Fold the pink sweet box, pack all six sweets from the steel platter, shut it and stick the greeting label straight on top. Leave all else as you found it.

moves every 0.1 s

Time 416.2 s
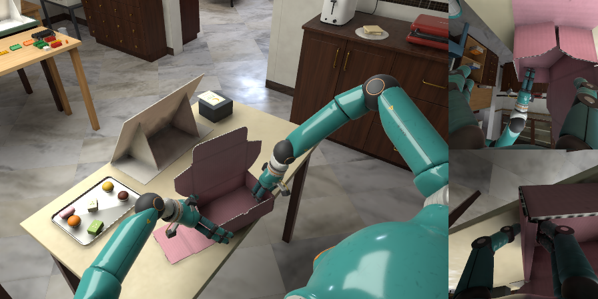C540 R534715451480597514418491443004t500490642i512511645m488510645e599607439 L490695410562566541445500584126t500590636i512412637m488412637e440650313

L516470513488495509500t500496503i500503503
L512481515489491503500t500494504i500503503m500503503
L508493515491488497500t500492505i500506504m500506504
L505498515492486494500t500495504i500506504m500506504
L505499515492486494500t500495503i500507504m500507504
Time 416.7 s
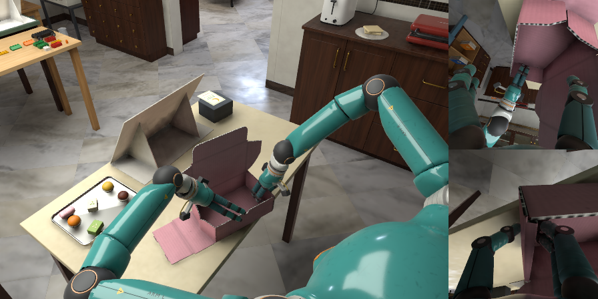C540 R534715451480597514418491443004t500490642i512511645m488510645e599607439 L497686418553576538429515569126t500582642i512419643m488419643e441643325

L505499515492486494500t500495502i500506503m500506503
L505499516492486493500t500495502i500506503m500506503
L505500515492486493500t500497502i500505503m500505503
L505500515492485493500i500504502m500504502
L505499515492485494500t500498501i500505501m500505501
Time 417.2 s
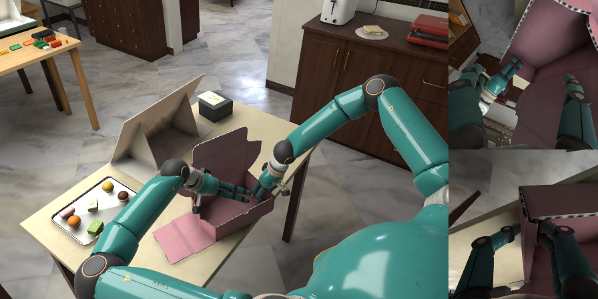C540 R534715451480597514418491443004t500490642i512511645m488510645e599607439 L500685426552575541417534544126t500577645i512426647m488426647e444642332

L505499515492486494500t500496501i500505500m500505500
L504500515492486494500t500495500i500505500m500505500
L505500515492486493500t500496500i500504500m500504500
L505499515492486493500t500496500i500504500m500505500
L505499515492486494500t500496500i500504500m500504500
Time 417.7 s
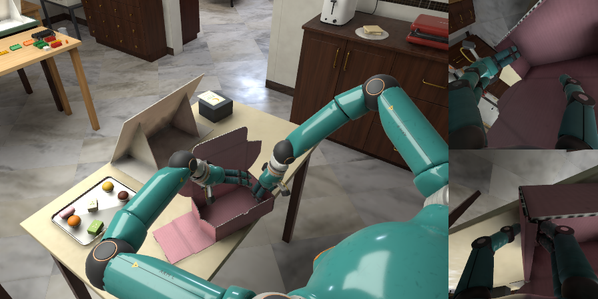C540 R534715451480597514418491443004t500490642i512511645m488510645e599607439 L503684434550575543414549514118t500570646i512434647m488435647e446642339

L504499515493486494500t500496500i500504500m500504500
L505500515493486494500t500496500i500504500m500504500
L505500515492485494500t500496500i500504500m500504500
L505500515492486493500i500504500m500504500
L504499516492486493500t500497500i500504500m500504500
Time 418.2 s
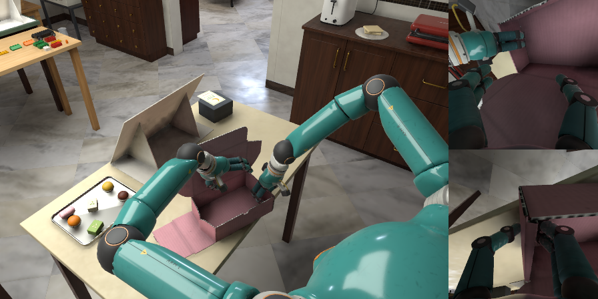C540 R534715451480597514418491443004t500490642i512511645m488510645e599607439 L506684442548576545421559484106t500564646i512440647m488440647e450640346

L505500515492486494500t500497500i500504500m500504500
L505500515492486494500t500496500i500504500m500504500
L505499514493487494500t500496500i500504500m500504500
L503500509496492496500t500496500i500504500m500504500
L500500503499497499500t500497500i500504500m500504500
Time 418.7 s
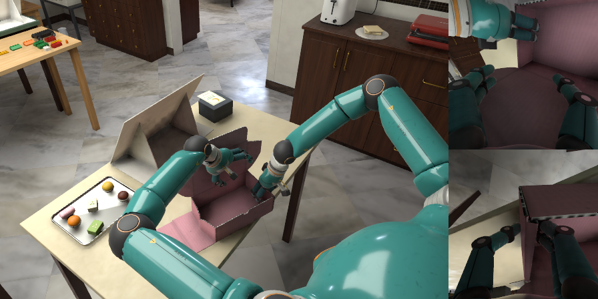C540 R534715451480597514418491443004t500490642i512511645m488510645e599607439 L508683448545576546433563461095t500558646i512446647m488446647e454639352

Lt500497500i500504500m500504500
Lt500496500i500504500m500504500
Lt500496500i500504500m500504500
Lt500496500i500504500m500505500
L499502501t500496500i500504500m500505500
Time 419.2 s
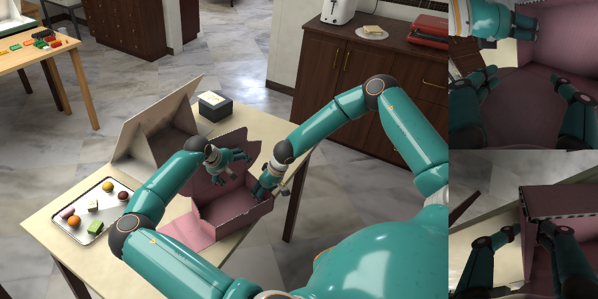C540 R534715451480597514418491443004t500490643i512511645m488510645e599607439 L508683448545576546433563461084t500553646i512451647m488452647e454639352

L499502502t500496500i500505500m500505500
Lt500496500i500505500m500505500
Lt500496500i500505500m500505500
Lt500496500i500505500m500505500
Lt500496500i500505500m500505500
Lt500497500i500505500m500505500
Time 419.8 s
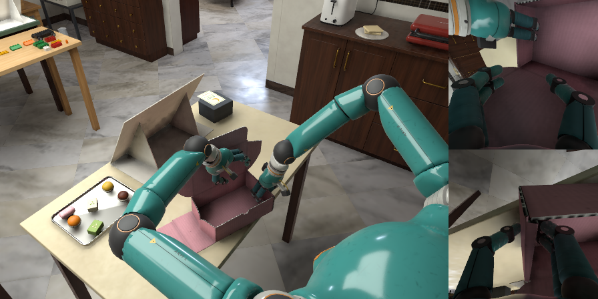C540 R534715451480597514418491443004t500490643i512511645m488510645e599607439 L508684449545576546433563461069t500546646i512460647m488460647e454639353

Lt500496500i500505500m500505500
Lt500496500i500505500m500505500
Lt500496500i500505500m500505500
Lt500495500i500505500m500505500
Lt500495500i500505500m500505500
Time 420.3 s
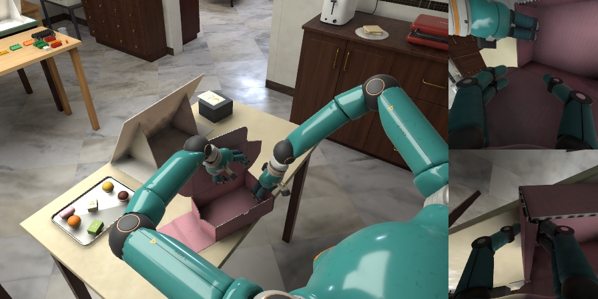C540 R534715451480597514418491443004t500490643i512511645m488510645e599607439 L508684449545576546433563461056t500540646i512467647m488467647e454639353

Lt500495500i500505500m500505500
Lt500495500i500505500m500505500
Lt500495500i500505500m500505500
Lt500495500i500506500m500506500
Lt500494500i500506500m500506500
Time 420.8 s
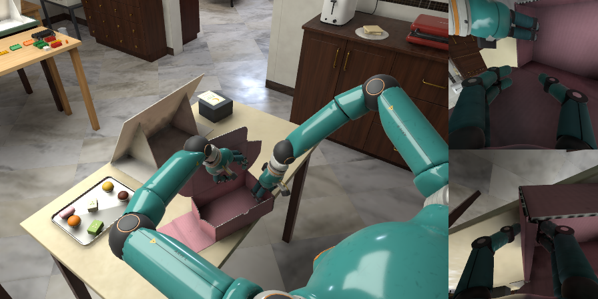C540 R534715451480597514418491443004t500490643i512511645m488510645e599607439 L508684449545576546433563461041t500533646i512474647m488475647e454639353

Lt500494500i500506500m500506500
Lt500494500i500506500m500506500
Lt500494500i500506500m500506500
Lt500494500i500506500m500506500
L502501502t500494500i500506500m500506500
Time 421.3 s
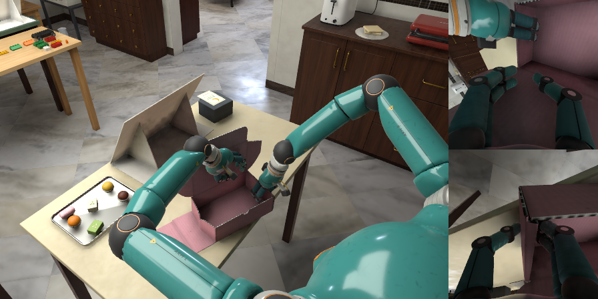C540 R534715451480597514418491443004t500490643i512511645m488510645e599607439 L508684449545576546433563461024t500524646i512483647m488483647e454639353

R500507500t500508497i500493498m500493498 L515504511t500494500i500506500m500506500
R500506500i500494498 L529507521t500494500i500506500m500506500
L536510525499500500500t500494500i500506500m500506500
Rt500507498 L534513524t500494500i500506500m500506500
L525524518t500494500i500506500m500506500
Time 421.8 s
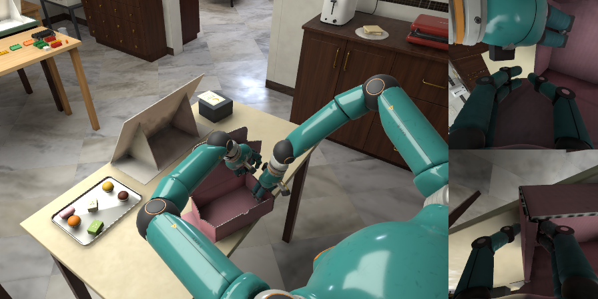C540 R534715451480597514418491443004t500489643i512511645m488511645e599607439 L524689459545577545433563461007t500515646i512491647m488492647e465641364

L515534511t500494500i500506500m500505500
L506532504t500494500
L500522500t500494499
L496517498t500498499i500503498m500503498
L496516498t500497499i500506497m500506497
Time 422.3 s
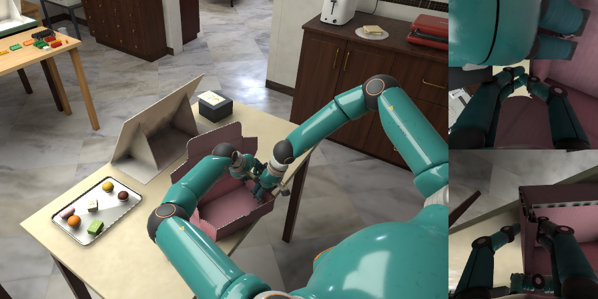C540 R534715451480597514418491443004t500489643i512511645m488511645e599607439 L526700461545576546433563461000t500501642i512495647m488495647e469648367

L497518498t500496498i500510495m500510495
R500507500 L497519498t500497499i500511495m500511495
R500508499 L497520498
R500509500e501509503 L497521498i500511495
L498520498i500513495m500513495
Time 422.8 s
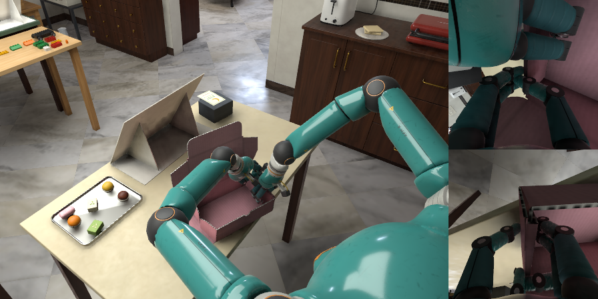C540 R534715451480597515418491443004t500489643i512511645m488510645e599608439 L525702461545576547433564462000t500493637i512494647m488495647e469649366

Lt500504503i500513495
hold
hold
R499502502500500500500
hold
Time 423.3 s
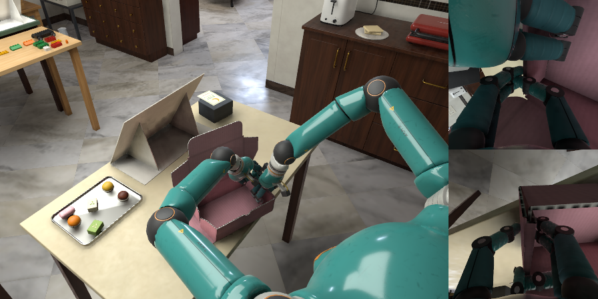C540 R534715451480597515418491443005t500489643i512511645m488511645e599608439 L525702461546576547433564462000t500492637i512494647m488494647e469649366

hold
hold
R499502502
Li500514494
Lt500505504m500514494
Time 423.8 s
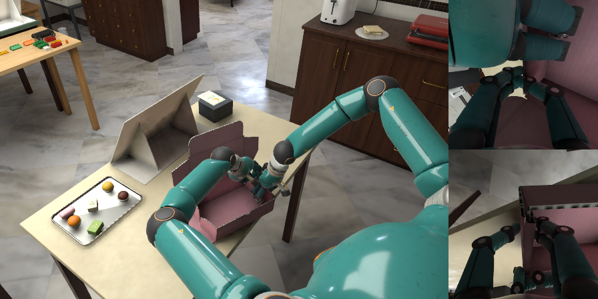C540 R534715451480597515418491443005t500489643i512511645m488511645e600608439 L525702461546576547433564462000t500492636i512494648m488494647e469649366

hold
R499501502
hold
Rt500509496m500492497
hold
Rt500507497i500495499m500494498 L499518498
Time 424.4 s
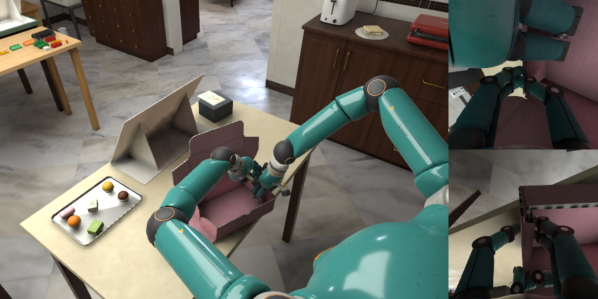C540 R534715451480597515418491443005t500489643i512511645m488511645e600608439 L525702461546576547433564462000t500492636i512494648m488494648e469649366

Rt500503499i500498499m500498499 L500512499
Rt500499500i500501500m500501500 L502504500
Rt500498500i500502500m500502500 L503493501
R500500501t500496500i500503500m500503500 L503481502t500502503i500514494m500514494
R504488498499500499500t500496500i500504500m500504500 L502470502t500511507i500499500m500499500
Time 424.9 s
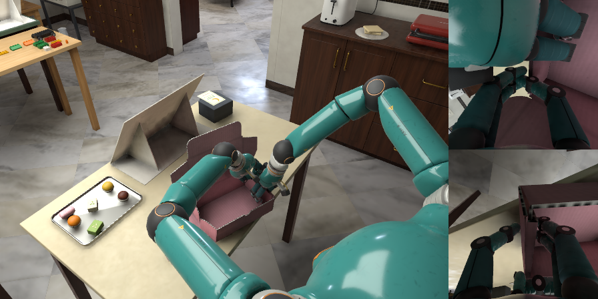C540 R534715452480597515418491443010t500487644i512514646m488513646e600608439 L526698461545577545433563461000t500496639i512498647m488498647e469646367

R508473493t500490501i500509500m500510500 L500469499i500498500m500498500
R510460491500498500500i500508501 L487482486499500499500t500510506
R509457491501495500500t500495502i500504501m500505501 L470495472499500498500t500508505i500501499m500501499
R505470492501490501500t500495501i500504501m500504501 L461502465498501498500t500510505i500500499m500500499
R500487492501485502500i500504501m500503501 L461503464498502497500i500498499m500498499
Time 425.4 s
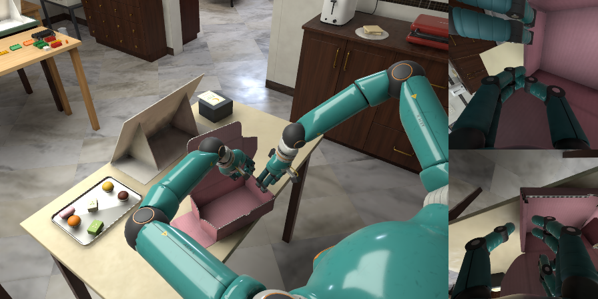C540 R538696447478597514423491436028t500477645i512522646m488522646e611597437 L515689451546577544434563460000t500496639i512496647m488497647e458642357

R498497493501482502500i500503500 L462503465498502497500t500517506i500492499m500491499
R497498494501482502500t500498500i500503500m500502500 L461503465498501498500t500513507i500496500m500496500
R497497493501482502500e506501501 L462503465498501498500t500519507i500490501m500490501
R498498493501482502500t500498500m500502500 L462503464498501497500t500508503i500496501m500496501
R498498493501482503500t500499500 L461502465498501497500t500508500i500493500m500494500
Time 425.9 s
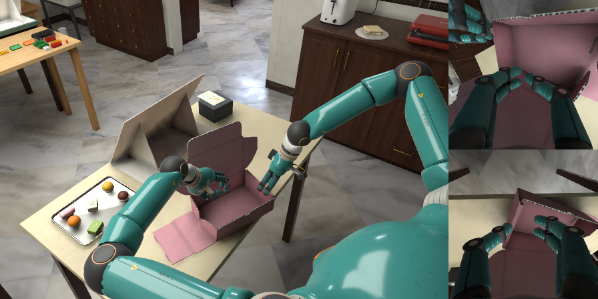C540 R536694443470595507450491414035t500474645i512526647m488525647e615598438 L494690431551576541436565460006t500512646i512489647m488488647e445643335

R497498493501482503500t500499500i500501500 L461503465498501498500t500503500i500498500m500498500
R497498494502482502500 L462503465498502498500t500505500i500495500m500495500
R497497494502482502500 L461504465498502497500t500503500i500497500m500497500
R497497493501482503500 L461507466498501497500t500504500i500496500m500495500
R497497493501482503500t500499500i500501500m500501500 L461512468m500497500
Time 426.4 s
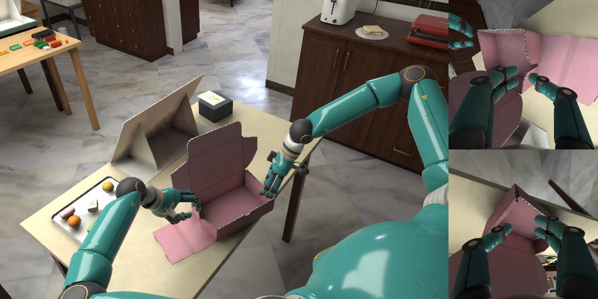C540 R535692439465594498482492402036t500473645i512526647m488526647e619601440 L473692412555574538438567459017t500518645i512483647m488484647e439642316

R498498494501482502500 L461519471500500498500t500504500i500496500m500496500
R497498494501482502500t500498500i500501500m500502500 L462524473501500497500
R497497493502482503500t500499500 L462527474501500497500t500503500i500496500m500497500
R497497493502482503500t500499500i500501500 L464525476501500498500t500502500
R497498493501482502500 L477517484
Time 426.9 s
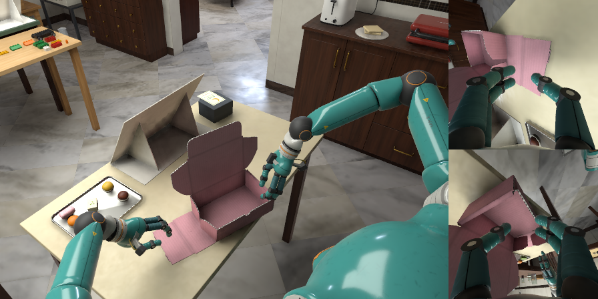C540 R533690435462592489517495402039t500471645i512527647m488528647e622606441 L452703397558571539441570460026t500522645i512479647m488479647e439646304

R497497494501482502500t500499500i500501500m500501500 Lm500499500
R497497494501482503500i500501500 L500501500500500500500
R496498493502482503500
R490502489502484502500
R483506485501486502500e480505501
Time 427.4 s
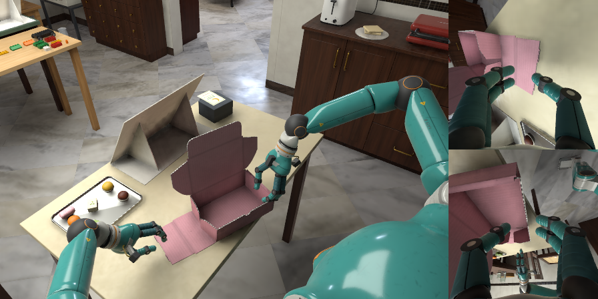C540 R530689431464591479549499413041t500470645i512528647m488529647e620610442 L450705396559571539441570461028t500523645i512478647m488478647e439646304

R487506489500491501500e486505501
R495502496e494501500
hold
hold
hold
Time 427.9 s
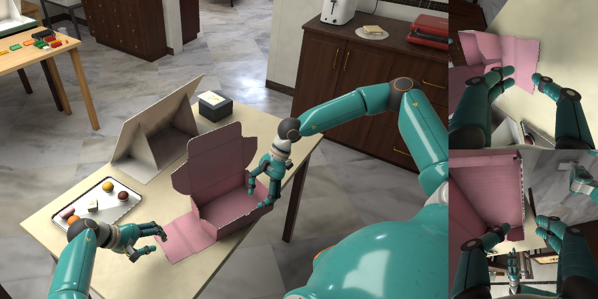C540 R527691428465591476555500417041t500470645i512529647m488529647e616611443 L450705396559571539441570460028t500523645i512478647m488478647e439646304

hold
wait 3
R500517500 L500500499
R500534500i500499500m500499500
R499541501t500504499i500497499m500496499
R498537502500500501500t500503500i500498500m500497500
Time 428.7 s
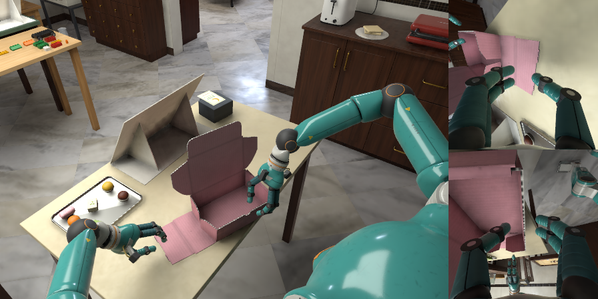C540 R526703428465591476555499417040t500471645i512528647m488528647e613617444 L450705395559571539441570460028t500523646i512478647m488478647e439646304

R499523502t500505499i500496499m500496499
Rt500499500i500501500m500500501
Rt500499500i500500501m500501500
R500500500i500501500m500501500
Rt500503501i500496500m500495500
Ri500495500
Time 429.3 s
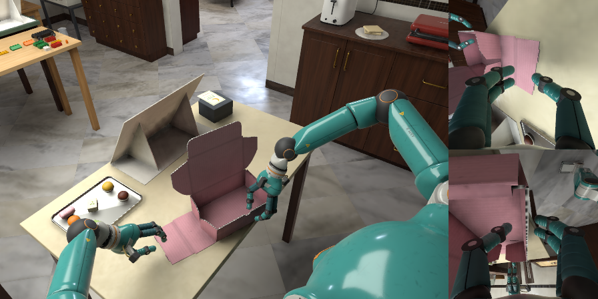C540 R526709429464590476555500417035t500473645i512526646m488525647e612621444 L450705395559571539441570460028t500523645i512478647m488478647e439646304

Rt500504500i500495500m500495500
Rt500505500i500495500m500495500
Rt500505500i500495500m500495500
Rt500505500i500495500m500495500
Rt500505500i500495500m500495500
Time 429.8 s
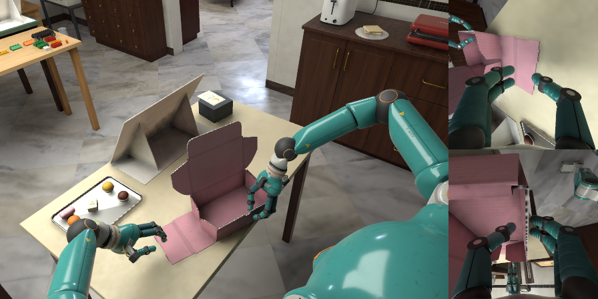C540 R526709429465590477555500417021t500480646i512518647m488518647e612621444 L450705395559571539441570460028t500523645i512478647m488478647e439646304

Rt500505500i500495500m500495500
Rt500505500i500495500m500495500
Rt500505500i500495500m500495500
Rt500505500i500495500m500495500
Rt500505500i500495500m500494500
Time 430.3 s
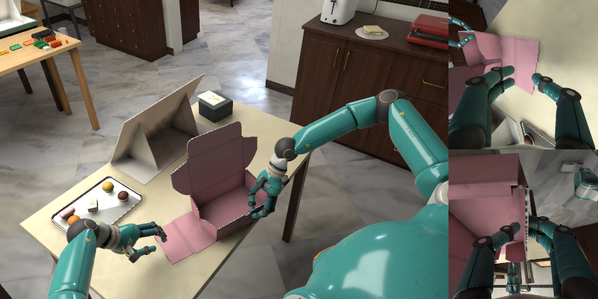C540 R526708429465590477555500417007t500488646i512511647m488511647e612621444 L450705395559571539441570460028t500523646i512478647m488478647e439646304

Rt500505500i500495500m500494500
Rt500505500i500495500m500494500
Rt500505498i500496499m500495498
Rt500517490i500487493m500485492
Rt500527482i500479488m500477486
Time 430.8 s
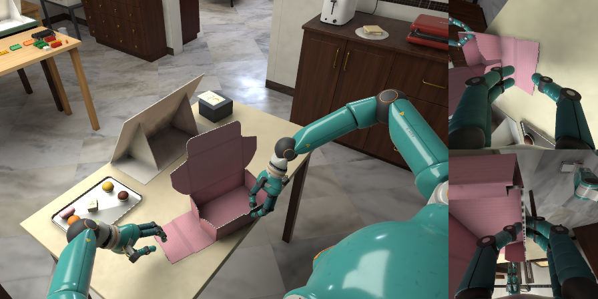C540 R526708429464590476555500417000t500492645i512506646m488507647e612621444 L450705395559571539441570460028t500523645i512478647m488478647e439646304

Rt500530479i500477486m500474484
hold
R499500501m500475485 L499501501
R491500505t500529481 L492505506
R483500509 L484511511500501500500
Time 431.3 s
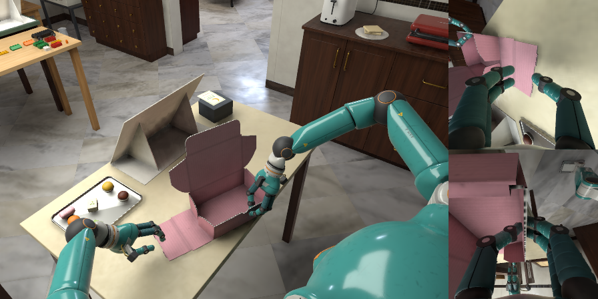C540 R524708430465591477555500417000t500493644i512506646m488506646e611621444 L448706397559571539441571461028t500523645i512478647m488478647e439647305

R479499511500500501500 L480514512
R481498511498501503500 L482513511
R491495508496500507500 L489507507
R501493506494500509500
R503495504496500507500
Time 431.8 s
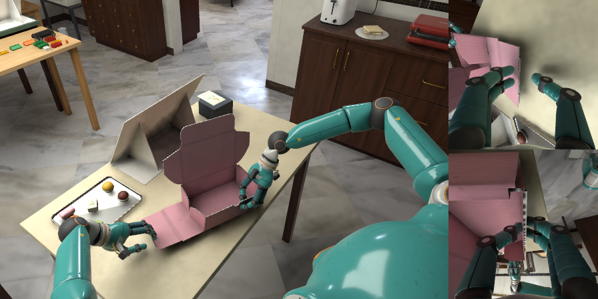C540 R518706435456585471555500416000t500493644i512506646m488506646e611627445 L442711401559571539441571461028t500523645i512478647m488478647e441652314

R501498501
hold
hold
L508504510500501500500
L517507519
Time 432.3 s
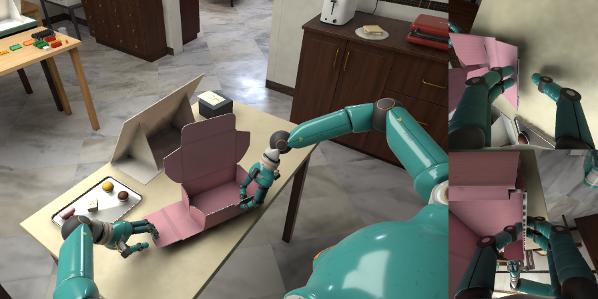C540 R518706435455584471555501417000t500493644i512506646m488506646e612628445 L443711402559571538441571461028t500523646i512478647m488478647e441653315

L523506521
L523502517
R499502499501500499500 L516498510
R498504498502500497500 L507494505
R497505498503500495500 L504483503
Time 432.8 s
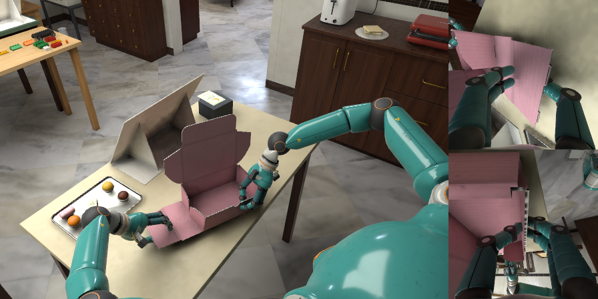C540 R518707434458586472555500417000t500493644i512506646m488506646e610628445 L452711410559571538440570461028t500523646i512478647m488478647e442654319

R497505499504500495500 L505471503
R498506498504500495500 L508466505
R499507499503500496500 L512468508
R499506499501500497500 L515471510
L517473511
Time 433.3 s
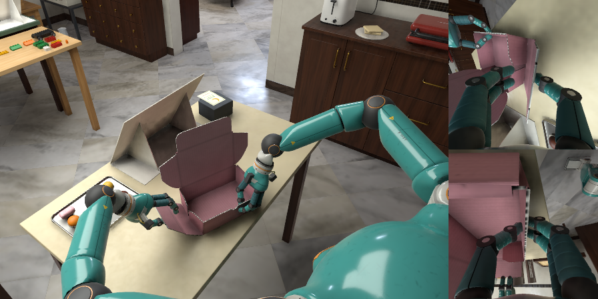C540 R517709434464590477555501417000t500493644i512506646m488506646e604625444 L457696414559571538440570461029t500524646i512478647m488478647e440646319

L519476513
L520480514
L522483514t500498499
L523486515t500497499
L524489516
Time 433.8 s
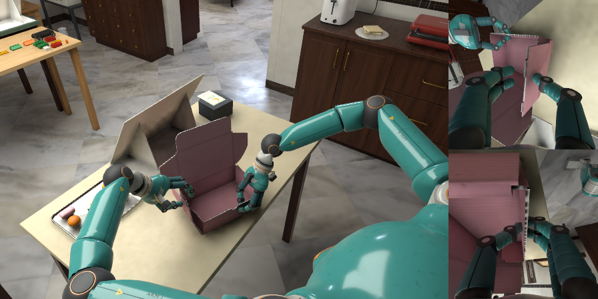C540 R516709434464590477555500417000t500493644i512506646m488506646e604625444 L470685422559571538440570461028t500524645i512478647m488478647e441642324

L525491517
L527495518
L526500517
L522507514500500501500
L517513511498500503500t500499500i500501500m500501500
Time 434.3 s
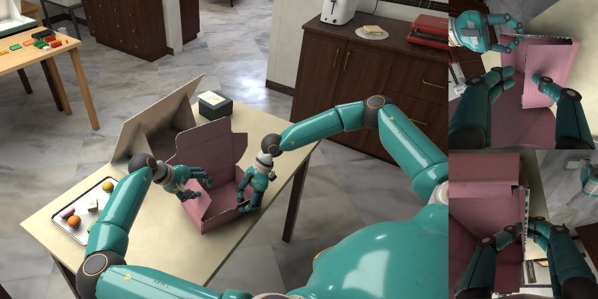C540 R517709434464590477555500417000t500493644i512506646m488506646e604625444 L483685430558572538439569461027t500523645i512478647m488478647e444642333

L512516507496501507500t500496499i500504499m500504499
L507517504494501510500t500493498i500507498m500507498
L501515500491500513500t500490497i500510497m500509497
L497511497490500515500t500491497i500509497m500509497
L496506498490500516500t500494498i500507498m500507498
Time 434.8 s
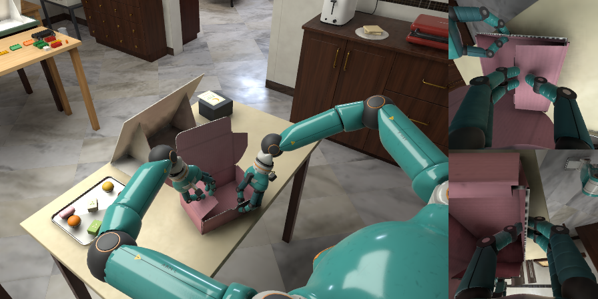C540 R517709434464590477555500417000t500493644i512506646m488506646e604625444 L484692430540588526426548453006t500511641i512488644m488488644e447638341

L497502499491500515500t500496499i500505499m500505499
L495501498494500509500t500501501i500500501m500500501
L493503496t500509504i500493503m500493503
L491505495t500521504i500480503m500480503
L491505495t500510503i500490502m500490502
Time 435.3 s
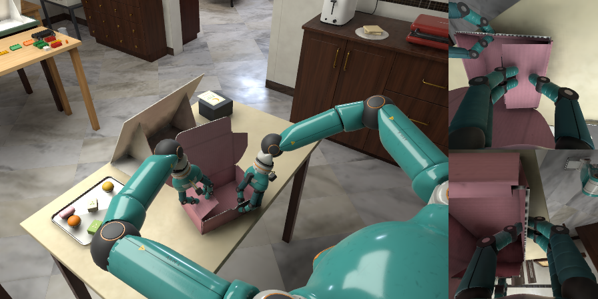C540 R517709434464590477555500417000t500493644i512506646m488506646e604625444 L481693428530593519421536450023t500521645i512481646m488481646e449635345

L492506495502500498500t500513501i500484501m500484501
L494508496504500495500t500504501i500490501m500490501e493504487
L498511499506500490500t500512500i500482500m500482500
L501510500508500486500t500504500i500489500m500489500
L490496494508500487500t500511500i500484499m500484499
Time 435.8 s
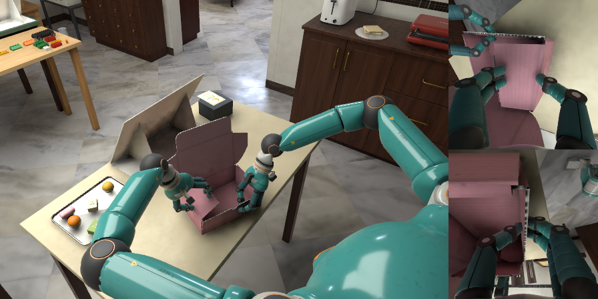C540 R517709434464590477555501417000t500493644i512506646m488506646e604625444 L478696427545585528428553454049t500529644i512463646m488463646e446639338

L476485485507500488500t500510501i500491500m500491500
L467478481508499488500t500507501i500498500
L464483478508500487500t500499500i500504500m500501500
L465494478509500486500t500496500i500510500m500510500
L466502479509500486500i500501500m500503500
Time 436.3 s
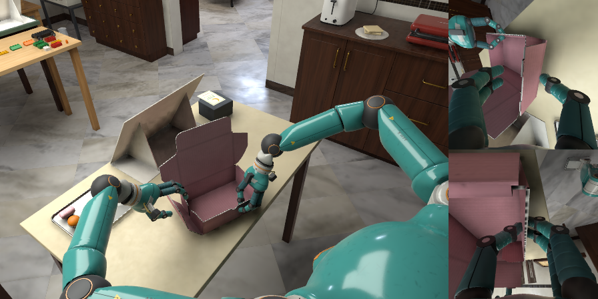C540 R517709434464590477555500417000t500493644i512506646m488506646e604625444 L461689416563566540444575464057t500535645i512462646m488461646e440643321

L466507478509500486500t500492499i500504500m500506500
L467511479509500486500t500490499i500505500m500506500
L471523481507500489500t500494500i500508500m500508500
L477532485504500493500t500491501i500512501m500512501
L487522492502500496500t500497501i500512501m500512501
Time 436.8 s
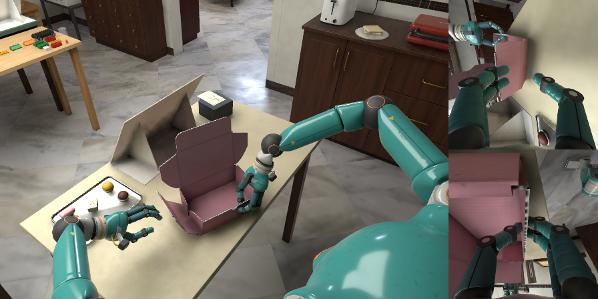C540 R517709434464590477555500417000t500493644i512506646m488506646e604625444 L447697406574548547460588474040t500526645i512469646m488469646e441654316

L496508498t500496500i500511500m500511500
Lt500496499i500502499m500502499
Lt500490497i500505498m500505498
L500503501t500499500i500502500m500502500
L504516506500502500500t500499501
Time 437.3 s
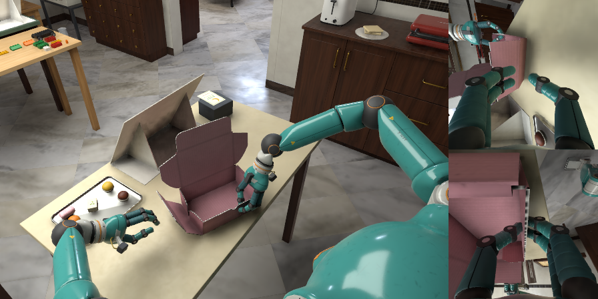C540 R517709434464590477555500417000t500493644i512506646m488506646e604625444 L446700406575547547461588475021t500518644i512480646m488479646e442656317

L511528512501503499500i500503501m500503501
Ri500477488m500474485 L522522518502502497500t500498500i500501500m500501500
L531509521503501495500t500495499i500503499m500503499
L534496521504500493500t500500499i500499499m500499499
L532488519505499492500t500503500i500498500m500498500
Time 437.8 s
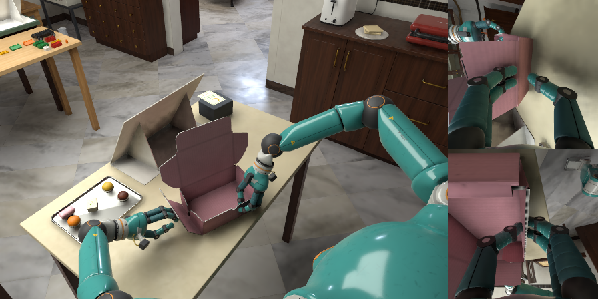C540 R517709434464590477555500417000t500493644i512506646m488506646e604625444 L460706416580537548468593481018t500517645i512482646m488481646e446664325

L526488515503500494500t500515501i500487501m500488501
L520491512501500498500t500520501i500482501m500481501
L516490510499500501500m500479500
L514488509498500503500i500491500m500483500
L513488509497500506500m500488500
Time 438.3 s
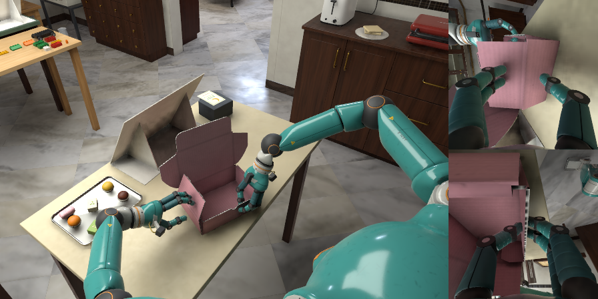C540 R517709434464590477555500417000t500493644i512506646m488506646e604625444 L470700422580537548468593481057t500537646i512464647m488460646e446663325

L515491509496500508500m500493500
L516494510494500510500m500497500
L516497510492500513500m500501500
L512500507491500515500m500504500
L508503504491500515500i500501500m500505500
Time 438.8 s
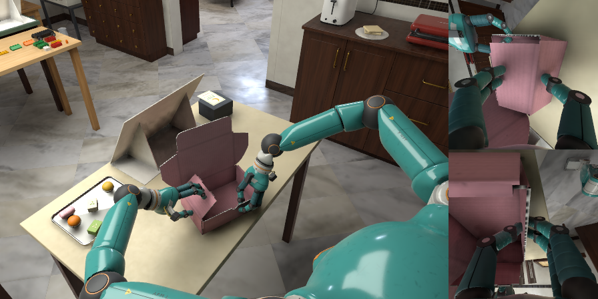C540 R517709434464590477555500417000t500493644i512506646m488506646e604625444 L477698426568560541448580469060t500538645i512464647m488458646e444653328

L507505503491500515500m500505500
L506505503491501514500m500505500
R500503500500500500500 L504504502494501509500t500498500m500501500
Lt500494500i500504500m500503500
hold
